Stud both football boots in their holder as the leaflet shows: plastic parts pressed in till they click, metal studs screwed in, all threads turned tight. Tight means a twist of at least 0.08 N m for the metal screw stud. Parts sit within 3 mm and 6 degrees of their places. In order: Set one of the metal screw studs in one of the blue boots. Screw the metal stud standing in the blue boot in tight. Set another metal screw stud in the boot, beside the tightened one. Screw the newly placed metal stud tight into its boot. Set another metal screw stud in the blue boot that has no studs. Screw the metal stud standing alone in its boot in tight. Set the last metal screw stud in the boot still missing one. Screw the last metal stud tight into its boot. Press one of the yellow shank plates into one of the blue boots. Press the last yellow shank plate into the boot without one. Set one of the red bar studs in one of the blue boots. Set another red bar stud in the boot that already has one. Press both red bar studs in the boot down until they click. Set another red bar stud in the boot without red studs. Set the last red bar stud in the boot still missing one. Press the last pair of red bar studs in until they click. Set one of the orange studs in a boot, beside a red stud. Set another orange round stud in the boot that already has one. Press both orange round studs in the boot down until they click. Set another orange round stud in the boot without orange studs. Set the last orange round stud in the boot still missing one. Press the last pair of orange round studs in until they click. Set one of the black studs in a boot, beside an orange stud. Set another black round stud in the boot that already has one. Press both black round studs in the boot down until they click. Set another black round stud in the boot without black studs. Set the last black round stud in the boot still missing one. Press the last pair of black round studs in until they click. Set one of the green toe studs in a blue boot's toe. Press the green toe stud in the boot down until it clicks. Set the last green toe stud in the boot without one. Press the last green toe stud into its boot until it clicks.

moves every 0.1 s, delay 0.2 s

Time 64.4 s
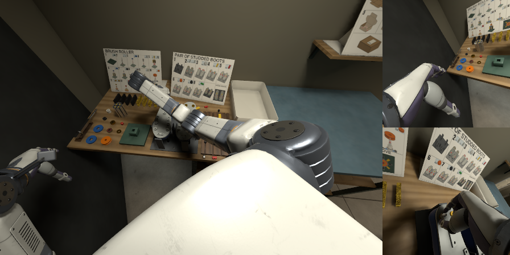C554 R457634394500600500564500577011t515529624i515564626m507545563r490542557l478541551e507606326 L389605286496598520568518429096t515512623i521394624m504394625r487393622l472396602e412626207 E460554

R499501500499440501500m499500505r500500502
R500500500499440501500m499500505r500500502l501499504
R500499501500440501500m500500502r500500502l500500502
R501500501500440501500m500500502r500500502
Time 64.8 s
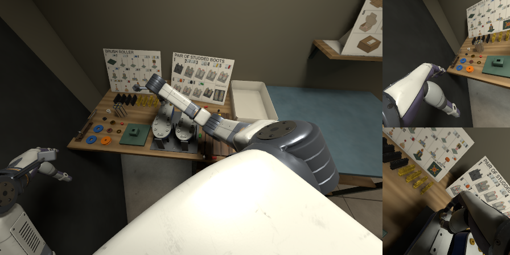C554 R457635393501600500478500597011t515529624i515565626m506543572r490541562l479539558e533611329 L389605286496598520568518429096t515512623i521394624m504394625r487393622l472396602e412626207 E460554

R501500502499441501500m500500501r500500502
R500499502498442501500
R499499502498443502500r500500501
R499499502499443502500
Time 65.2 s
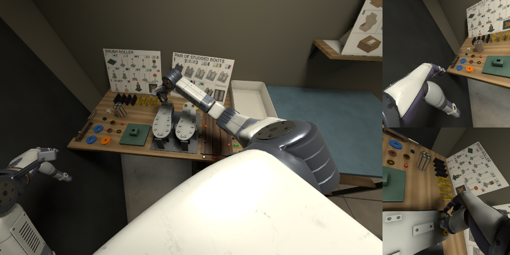C554 R457635393502600501419501559011t515528624i515565626m506543574r490541565l479539559e541606334 L389605286496598520568518429096t515512623i521394624m504394625r487393622l472396602e411626207 E460554

R500499502499443501500
R499498501499444501500
R499498500499458501500
R499498499499479501500
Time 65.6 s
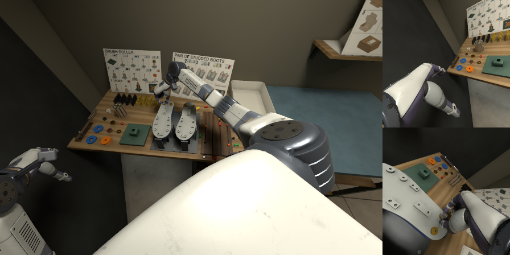C554 R457635393501600501401501487011t515528624i515565626m506543574r490541565l479539560e535596341 L389605286496598520568518429096t515512623i521394624m504394625r487393622l472396602e411626207 E460554

R501499499500494500500
R501499500
hold
R500501501t500504500i500494500
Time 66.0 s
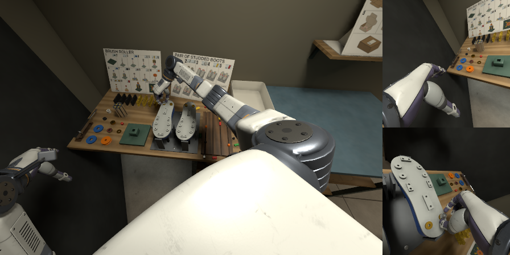C554 R457634393500600500413500451011t515528624i515565626m506543574r490541566l479539560e525589345 L389605286496598520568518429096t515512623i521394624m504394625r487393622l472396602e412626207 E460554

R499502501
R500502501t500504500i500494500
R501502501t500504500i501494500
R501502501500505500500t501503499i501495498
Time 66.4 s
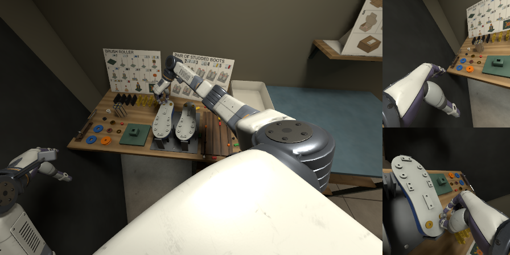C554 R457635393500600500413500451006t515531624i515561626m506543574r490541566l479539560e525589344 L389605286496598520568518429096t515512623i521394624m504394625r487393622l472396602e412626207 E460554

R501502501500520500500t501507498i502490496m500500498r500500498l500500498
R501502501500535500500t501512496i502486494m500500497r500500497l501500497
R502502500500543500500t501513496m500500497
R502501500500540500500m500500497r500500497l501501497
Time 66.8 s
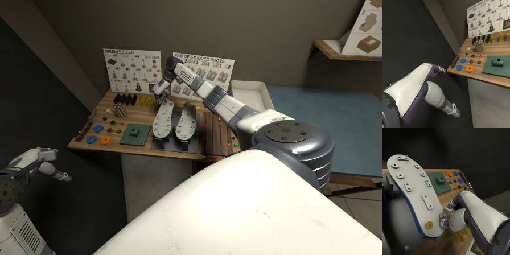C554 R457635394500600500409500459004t515532624i516559625m506543574r490541565l479539559e528591344 L389605286496598520568518429096t515512623i521394624m504394625r487393622l472396602e412626207 E460554

R501501500500528500500m500500497r500500497
R500501500500517501500m500500497l500500498
R500501500500511500500t503512496m500500497r500500497l500500498
R500501500500510500500
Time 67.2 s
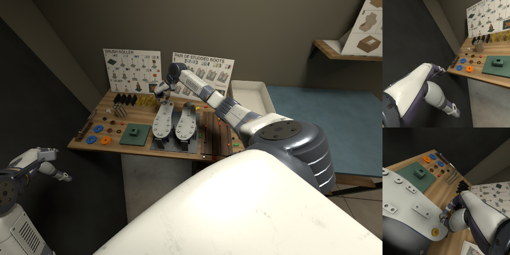C554 R457635394500600500400500509003t514533624i516558625m506544570r490541561l479540555e539599339 L389605286496598520568518429096t515512623i521394624m504394625r487393622l472396602e411626207 E460554

R500500500500509500500m500500497r499501497l500501498
R500500500500511500500
R500501500500518500500m500500497l500501498
R500501500500524500500
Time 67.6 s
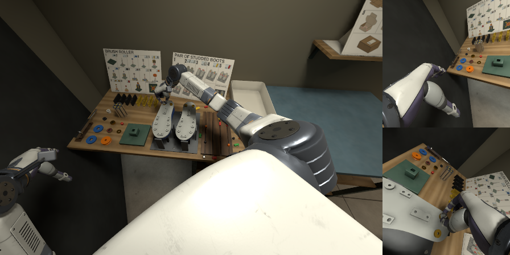C554 R457635394500600500403500524003t514533624i516558625m506544566r490541558l479541553e542602338 L389605286496598520568518429096t515512623i521394624m504394625r487393622l472396602e412626207 E460554

R500501500500527500500m500501498r500501499l500501499
R500500499500528500500
R500500499500528500500
R500501500500528500500
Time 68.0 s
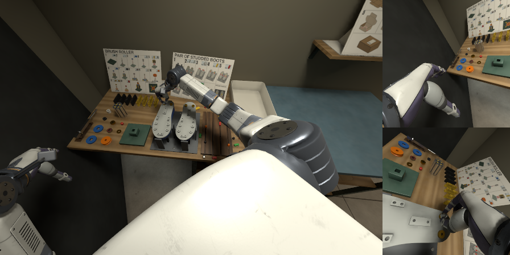C554 R457635394500600500413500549003t515533624i516558625m506544564r490541557l478541551e543604336 L389605286496598520568518429096t515512623i521394624m504394625r487393622l472396602e412626207 E460554

R500501500500528500500
R500500499500528500500
R500500499500528499500
R500501500500528499500
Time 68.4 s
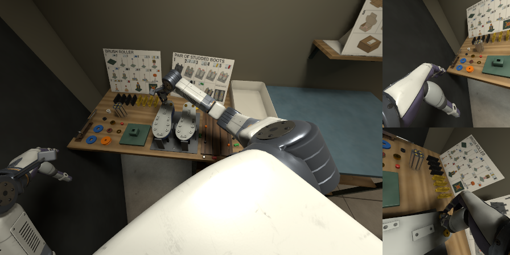C554 R457635394499600500438500578004t514533624i516558625m506545563r490542556l478542551e541608333 L389605286496598520568518429096t515512623i521394624m504394625r487393622l472396602e411626207 E460554

R499501500500528500500
R500500499500528500500
R500500499500528500500
R500500500500528499500
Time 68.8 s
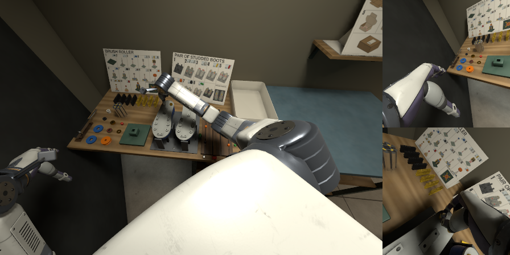C554 R457635394499600500471500596004t515533624i516558625m506545563r490542556l478542551e534610330 L389605286496598520568518429096t515512623i521394624m504394625r487393622l472396602e412626207 E460554

R499500500500528499500
R499500500500528499500
R499500500500528500500
R500500500500528500500
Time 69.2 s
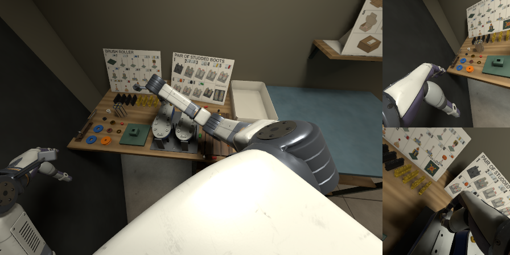C554 R458635394500600500508500600004t515533624i516558625m506545563r490542556l478542551e525611328 L389605286496598520568518429096t515512623i521394624m504394625r487393622l472396602e411626207 E460554

R500500500500528500500e473490500
R500500500500528499500t504513496i502488496m500500499r500501499
R500500500499528499500
R500500500500528500500
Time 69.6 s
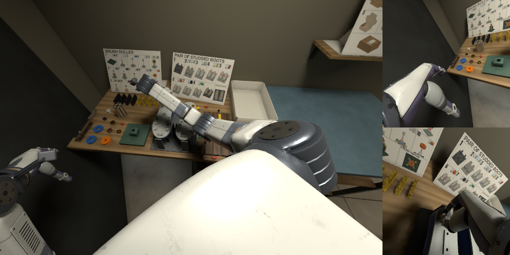C554 R458635394499600500549500587004t515533624i516558625m506545563r490542556l478542551e512608327 L389605286496598520568518429096t515512623i521394624m504394625r487393622l472396602e412626207 E460554

R500500500500528500500
R500500500500528500500
R500500500500528499500
R500500500500525499500
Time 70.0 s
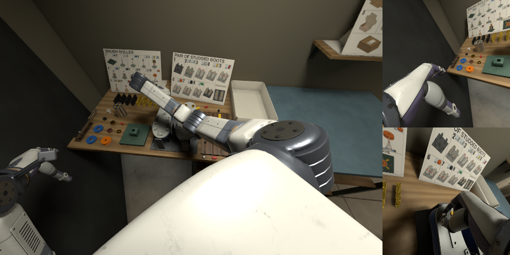C554 R458635394499600500575500566004t515533624i516558625m506545563r490543556l478542551e504604327 L389605286496598520568518429096t515512623i521394624m504394625r487393622l472396602e412626207 E460554

R500500500500515500500
hold
R500500500500501500500
hold
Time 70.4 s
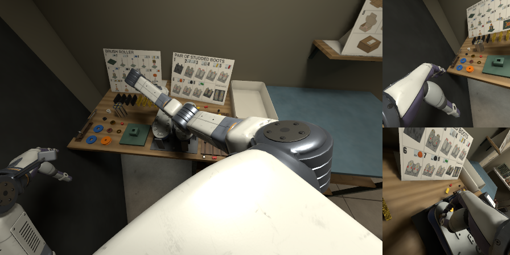C554 R458635393500600500592500540004t516533624i516558625m506545563r490543556l478542551e495596327 L389605286496598520568518429096t515512623i521394624m504394625r487393622l472396602e412626207 E460554

hold
hold
hold
R500501501
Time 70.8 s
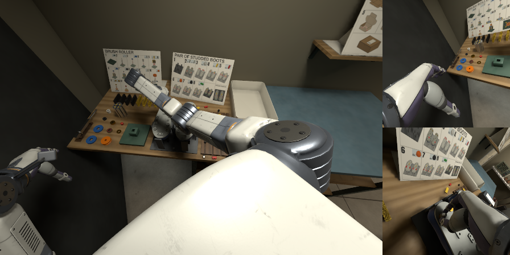C554 R457635393500600500592500539004t516533624i516558625m506545563r490543556l478542551e495596327 L389605286496598520568518429096t515512623i521394624m504394625r487393622l472396602e412626207 E460554

R501501501
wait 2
R501500501t502512496i502489496
Rt501505499i501495499
R500499501t500499500i500501500
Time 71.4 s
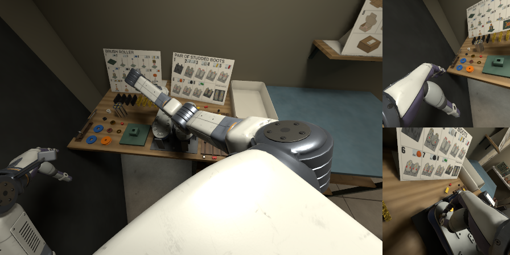C554 R458635393500600500592500539004t516533624i516558625m506545563r490543556l478542551e495596327 L389605286496598520568518429096t515512623i521394624m504394625r487393622l472396602e412626207 E460554

R500499501500497500500t500498500i499503500
R500499501500480500500t500497500i499504500
R500500501500461500500e538531499
R501501500500448500500
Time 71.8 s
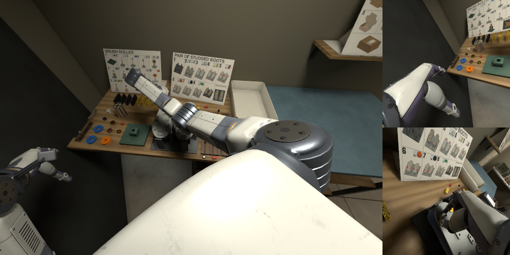C554 R458635394500600500591500542007t515530624i516560625m506545563r490543556l478542551e495596327 L389605286496598520568518429096t515512623i521394624m504394625r487393622l472396602e412626207 E460554

R501500500500446500500t500501500i500502500m500499503r500498502l500499502
R500500499499445500500t500501500
R499500500499445501500r500499502
R499500500500445501500i500501500m500500502r500500502l500500502e553506508
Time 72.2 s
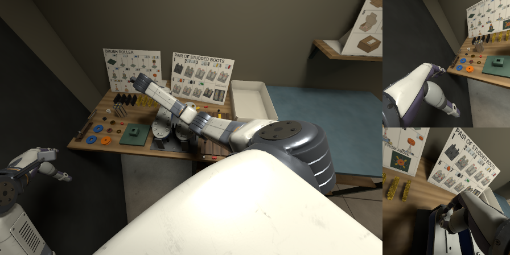C554 R458635394500600500546500589010t516529624i515563625m506544564r490542557l478541552e511607327 L389605286496598520568518429096t515512623i521394624m504394625r487393622l472396602e411626207 E460554

R500500500500446501500m500500502r500500504l501499504
R500500500500446501500t500499500m500498504r500499504
R500500500499446501500m500498504r500498503l500500502
R499499501499445501500t499499500m500498504r500499503l500500502
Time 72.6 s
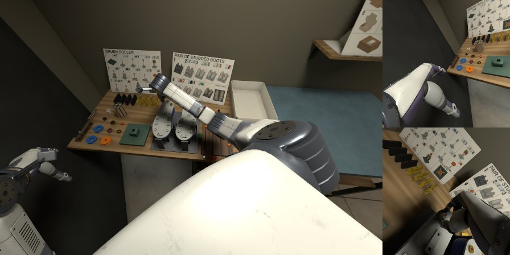C554 R458635394501600500474500597010t516529624i515565626m507544567r490541560l478540555e531611329 L389605286496598520568518429096t515512623i521394624m504394625r487393622l472396602e412626207 E460554

R499499501499446501500m500500502
R500499502499446502500m500500502r500500502
R500499502499447502500m500501502r500500502l500500501
R500499502499446502500
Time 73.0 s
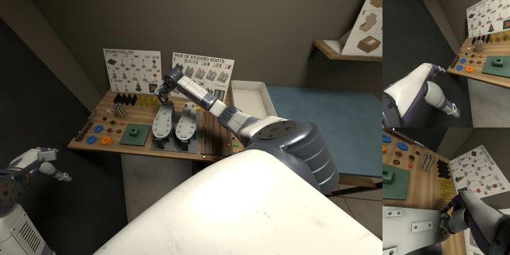C554 R457635393501600500416501554010t515529624i515565626m507542571r490540564l478540558e542606334 L389605286496598520568518429096t515512623i521394624m504394625r487393622l472396602e412626207 E460554

R499499501499446501500r500501501
R498499500499445501500m500501501l501499501
R498499500500449501500
R499498500500466501500m500501501
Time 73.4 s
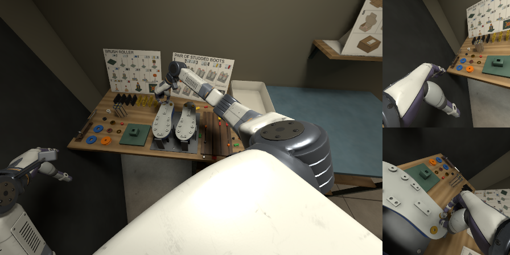C554 R457635394501600500401501485010t515529624i515565626m507542573r490540566l478540559e537597341 L389605286496598520568518429096t515512623i521394624m504394625r487393622l472396602e411626207 E460554

hold
R501500500500497500500
hold
R500500500
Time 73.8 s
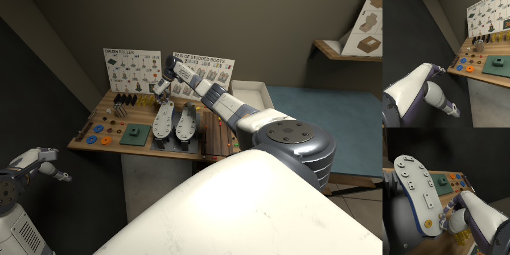C554 R457635394500600500415500448011t515529624i515565626m507543574r490540566l479539559e524587345 L389605286496598520568518429096t515512623i521394624m504394625r487393622l472396602e412626207 E461554

Rt500504500i500495500
R500501500
Rt500504500i500494500
Rt500504500i501494500
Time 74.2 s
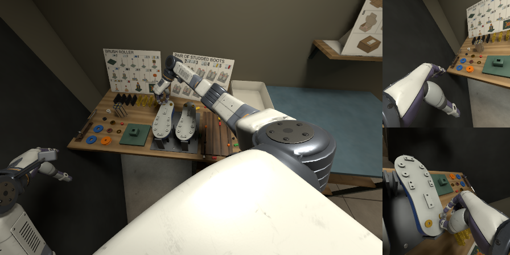C554 R457635394499600500415499448008t515530624i515563626m507543574r490540566l479539559e524587345 L389605286496598520568518429096t515512623i521394624m504394625r487393622l472396602e412626207 E460554

Rt500501500i500497499
Rt501506498i502492497m500500499r500500499l500500499
R500501500t501511496i502487495m500500497r500500497l500500497
Rt501513496i502486495
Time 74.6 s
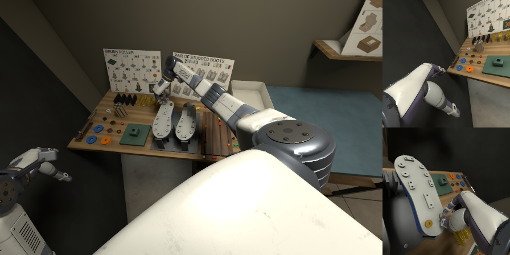C554 R457635394499600500415499448005t515532624i515560626m507543574r490540566l479539559e524587345 L389605286496598520568518429096t515512623i521394624m504394625r487393622l472396602e412626207 E460554

Rt501513496i502486495m500500497r500500497l501500497
R500500499m500500497r500500497l501501498
R500501499m500500497l501501498
Rm500500497r500500497l500500498
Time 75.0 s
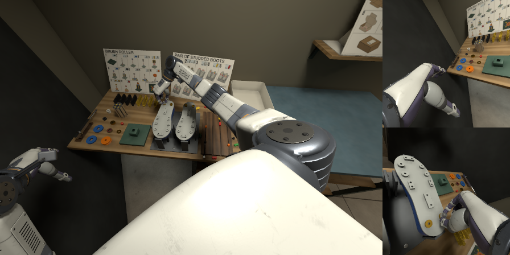C554 R457635394499600500415499448003t515533624i516559625m507544570r490540562l479539556e524587345 L389605286496598520568518429096t515512623i521394624m504394625r487393622l472396602e412626207 E460554

R500500499500505500500
R500500499500515500500t502513496m500500497r500501497l500500498
R501501500500523500500
R501500500500527500500m500500497l500501498
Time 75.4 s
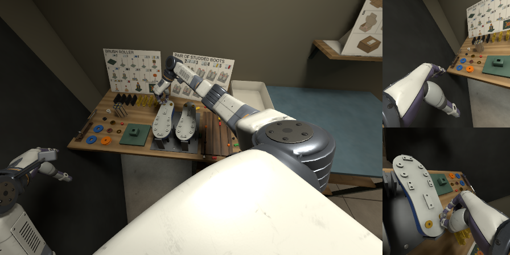C554 R457635393500600500412499452003t514533624i516558625m507544567r490540559l479540554e525588345 L389605286496598520568518429096t515512623i521394624m504394625r487393622l472396602e412626207 E460554

R501500500500527500500m500501498r499501498
R500501500500527500500
R500500500500527500500
R500500500500527500500t504513496m500501499r500502499l500501499
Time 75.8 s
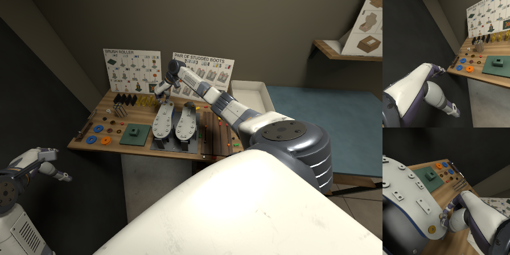C554 R457635394500600500401500485003t513533624i516558625m507544564r490541557l478541551e534595342 L389605286496598520568518429096t515512623i521394624m504394625r487393622l472396602e411626207 E460554

R500500500500527500500
R500500499500527500500
R500500499500527500500
R500500500500527500500
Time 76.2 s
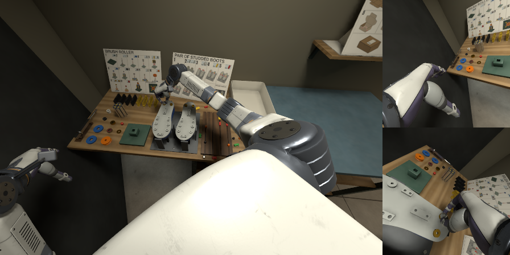C554 R457635394500600500402500521004t513533624i516558625m507546563r490543556l478542551e541600339 L389605286496598520568518429096t515512623i521394624m504394625r487393622l472396602e412626207 E460554

R500500500500527500500t507513496i502488496
R500500499500527500500
R499500499500527500500
R499500499500527500500
